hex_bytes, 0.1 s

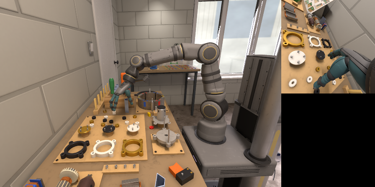R -93 271 608, 1 100 0, -81 1 -59, 81, tips 13 -10 103, 20 89 104, 6 90 105. Base. Camera 383, -1 33 94, 100 3 0

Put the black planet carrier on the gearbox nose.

8208CF8398038037B6000800800800800800800800800800800800800
